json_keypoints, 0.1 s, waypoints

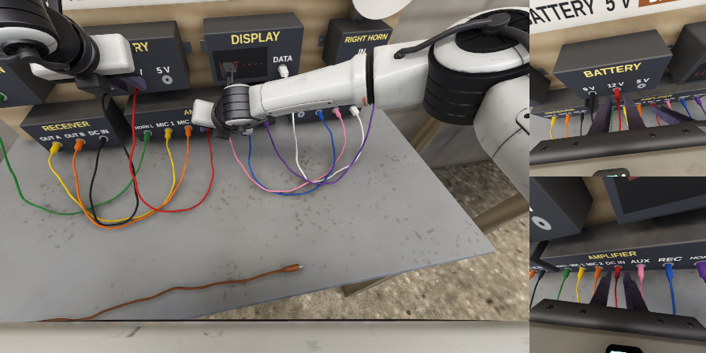R 613 151 68, 58 42 -70, 16 -90 -41, 28. L 582 287 218, 70 13 -70, 18 -98 0, 27. Base. Head 0 54. Camera 144 0 479, 59 0 -81, 0 -100 0
{"right": {"points": [543.2, 100.4, 152.1, 608.8, 172.5, 78.2, 616.7, 129.5, 58.6]}, "left": {"points": [498.0, 271.6, 302.5, 586.5, 263.3, 218.4, 578.0, 310.0, 218.3]}, "base": [0.0, 0.0, 0.000], "head": [-0.002, 0.936]}

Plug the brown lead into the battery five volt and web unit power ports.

{"right": {"points": [492.9, 71.7, 184.1, 565.0, 134.4, 107.2, 566.9, 88.2, 87.7]}, "left": {"points": [455.2, 279.9, 315.8, 543.5, 279.2, 231.2, 531.1, 325.0, 231.1]}, "base": [0.7, 0.2, 0.000], "head": [0.007, 0.932]}
